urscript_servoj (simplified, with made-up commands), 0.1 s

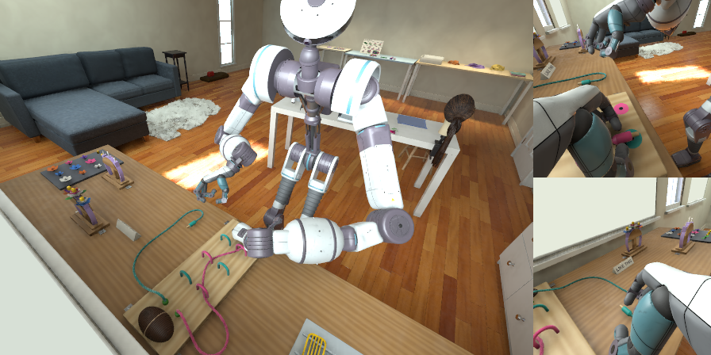R joints 17 37 -37 140 -21 -95 119, 500 -168 117, 53 30 -79, 48 -88 -1, 23, tips 24 28 133, 25 89 135, 9 54 93. L joints 53 36 -53 99 89 -80 -37, 492 41 24, -43 0 -90, 0 100 0, 14, tips 24 -34 133, 26 -83 136, 9 -54 92. Torso joints 500. Base. Camera 1014 422 813, -69 -43 -59, -57 82 5
right: servoj([0.3011, 0.6395, -0.6537, 2.4518, -0.3663, -1.6511, 2.0688])
right: rq_move(206)
right: set_thumb([0.024, 0.028, 0.133])
right: set_index([0.025, 0.089, 0.135])
right: set_middle([0.009, 0.054, 0.093])
left: servoj([0.9244, 0.6212, -0.9281, 1.7366, 1.5522, -1.3885, -0.6389])
left: rq_move(225)
left: set_thumb([0.024, -0.034, 0.133])
left: set_index([0.026, -0.083, 0.136])
left: set_middle([0.009, -0.054, 0.092])
set_torso([0.500])
set_base([0.000, 0.000, 0.0000])

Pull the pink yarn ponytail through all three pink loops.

right: servoj([0.3012, 0.6397, -0.6530, 2.4511, -0.3650, -1.6500, 2.0691])
right: rq_move(205)
right: set_middle([0.009, 0.054, 0.094])
left: servoj([0.9216, 0.6120, -0.9334, 1.7118, 1.5540, -1.3913, -0.6512])
left: rq_move(240)
left: set_thumb([0.024, -0.039, 0.133])
left: set_index([0.026, -0.078, 0.135])
left: set_middle([0.009, -0.055, 0.092])
set_base([0.000, 0.000, 0.0001])
